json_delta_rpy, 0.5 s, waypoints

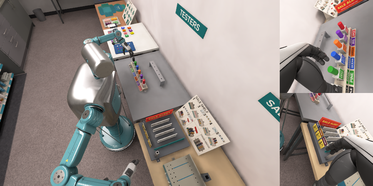R 280 -484 188, 0 0 -100, 51 86 0, 96, tips 15 -12 123, 24 105 124, 4 106 125. L 172 560 213, 0 0 -100, -88 47 0, 70, tips 15 -5 124, 24 -89 126, 6 -89 125. Base. Camera 355 -535 1114, -4 56 -83, 100 4 -2

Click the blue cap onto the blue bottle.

{"done": true}
